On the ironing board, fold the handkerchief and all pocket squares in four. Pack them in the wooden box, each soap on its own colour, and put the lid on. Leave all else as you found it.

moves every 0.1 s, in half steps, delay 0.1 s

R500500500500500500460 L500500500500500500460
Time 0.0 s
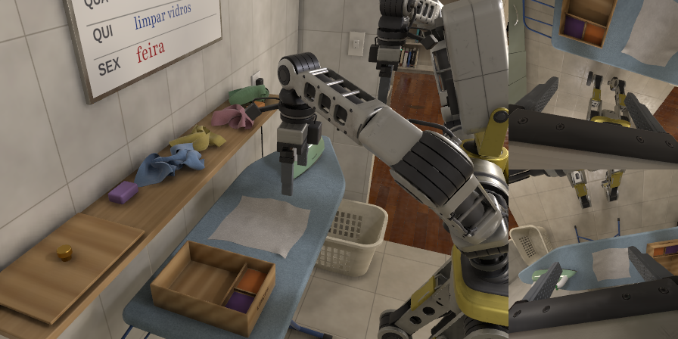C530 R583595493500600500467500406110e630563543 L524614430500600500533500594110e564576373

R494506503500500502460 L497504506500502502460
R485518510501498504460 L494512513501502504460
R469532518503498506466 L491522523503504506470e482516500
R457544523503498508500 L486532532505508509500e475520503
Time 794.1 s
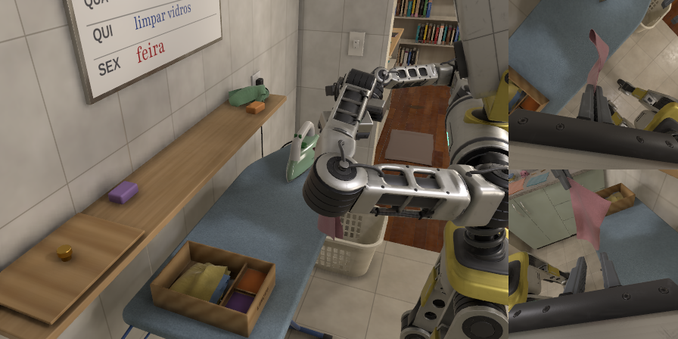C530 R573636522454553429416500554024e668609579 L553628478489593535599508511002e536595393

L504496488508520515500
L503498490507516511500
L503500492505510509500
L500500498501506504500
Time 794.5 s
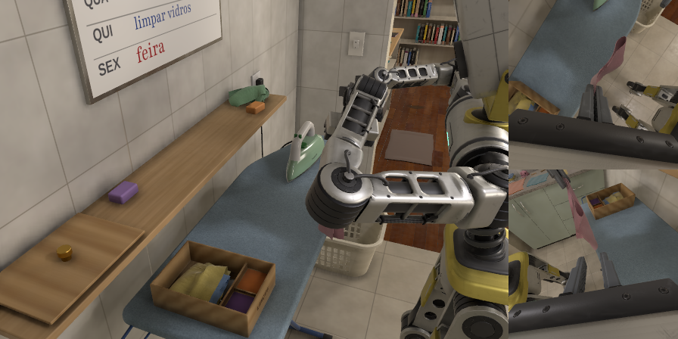C530 R573636522454554429416500554024e668609579 L554627475484589542598519497002e536596387

hold
L500500500500500500500
hold
hold
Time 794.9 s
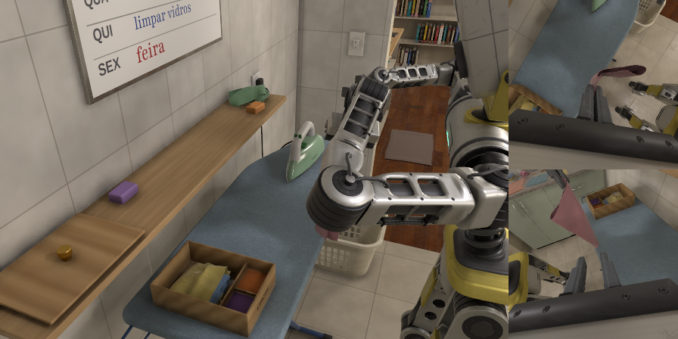C530 R573636522454554429416500554024e668609579 L554627475483589543598521495002e537597386

hold
hold
hold
hold
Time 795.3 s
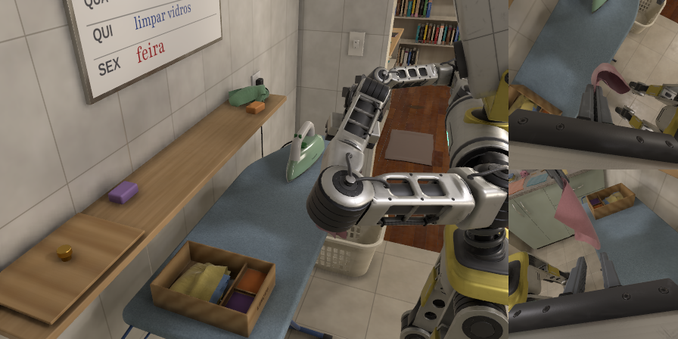C530 R573636522454554429416500554024e668609579 L554627475483589543598521495002e537597386

hold
hold
hold
hold
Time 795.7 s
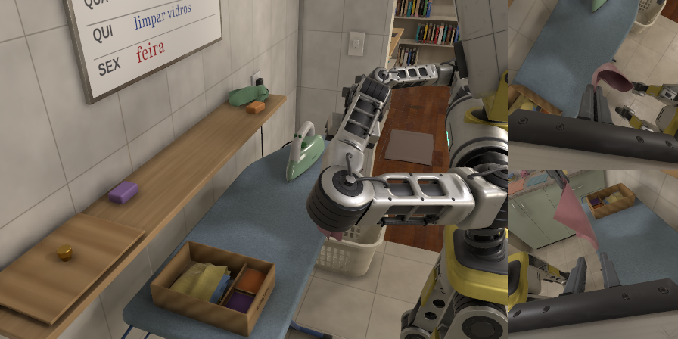C530 R573636522454554429416500554024e668609579 L554627475483589543598521495002e537597386

hold
hold
hold
hold
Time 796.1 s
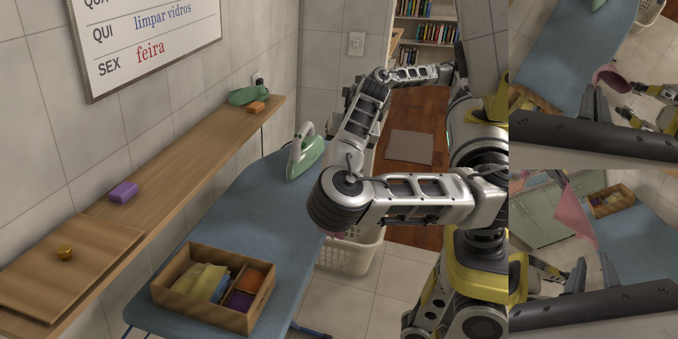C530 R573636522454554429416500554024e668609579 L554627475483589543598521495002e537597386

hold
hold
hold
hold
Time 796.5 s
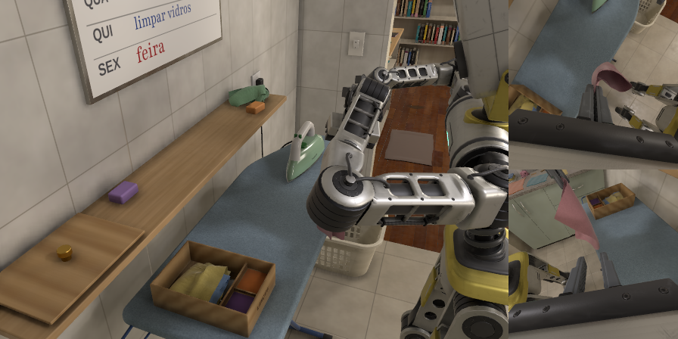C530 R573636522454554429416500554024e668609579 L554627475483589543598521495002e537597386

hold
hold
hold
hold
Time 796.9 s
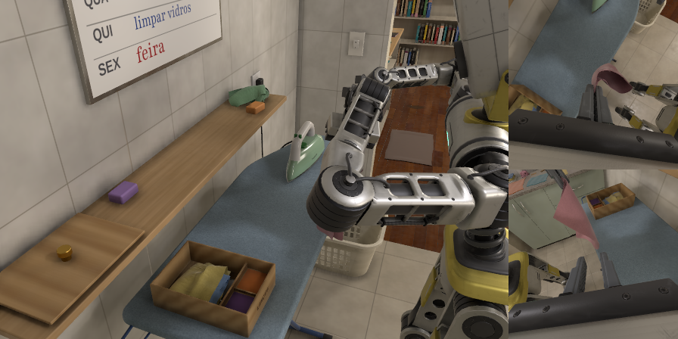C530 R573636522454554429416500554024e668609579 L554627475483589543598521495002e537597386

hold
hold
hold
hold
hold
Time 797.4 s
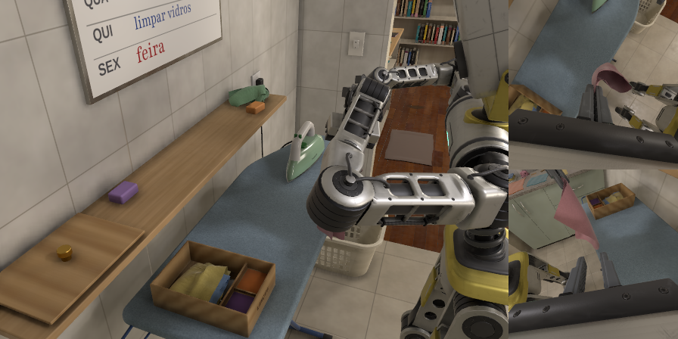C530 R573636522454554429416500554024e668609579 L554627475483589543598521495002e537597386

hold
R498500498500500500512 L500500500500496500500
R499500496 L500498498500490500500e502488502
R497498494498502500500 L500498498500482500500e501482504
R493498491498504502500 L500500498500478500500
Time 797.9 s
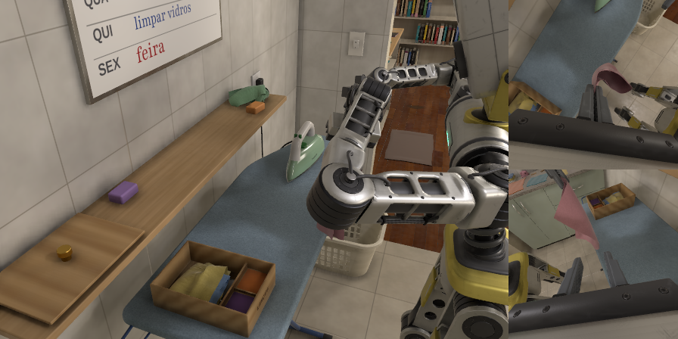C530 R573636522454553429416500554036e668608579 L554627475481589542598521500002e537596387

R492498487 L498500498500474500500
R492498487500502500500 L499500496500472500500
R492496487498504500500 L501500496500472500500
R492496485498504502500 L501500496500472500500
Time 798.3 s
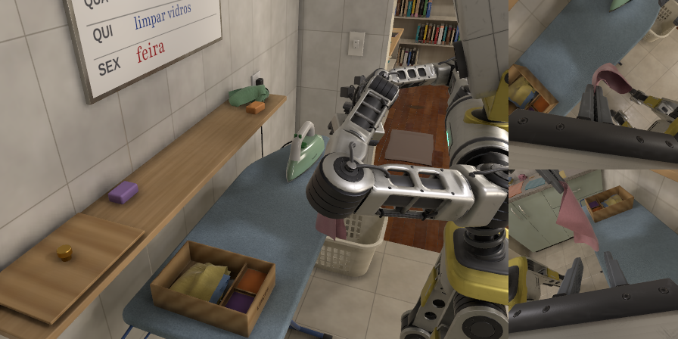C530 R571635519452553430417500556036e666608580 L553627474473589538596521520002e537592389

R492496485 L501500496500470500500
R490496485500502502500 L499500496500470500500
R490496485500504502500 L499500496500472500500
R490498483498504500500 L499500496500472500500
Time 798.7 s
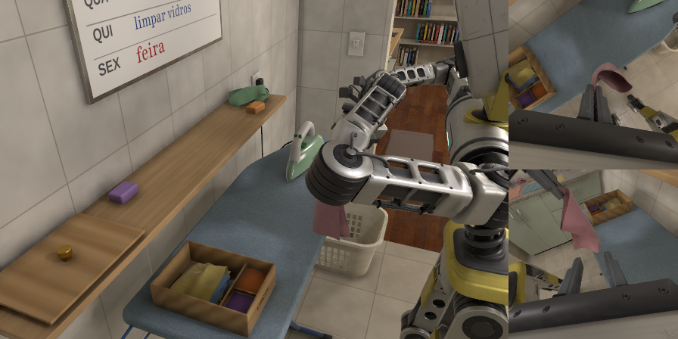C530 R569634516450551430419499558036e664607580 L553627473465589531589521540002e537589394

R490496483498504500500 L500500498500472500500
R488496484498504502500 L498500498500472500500
R488496484498504502500 L499500496500472500500
R488498480498504502500 L499500496500472500500
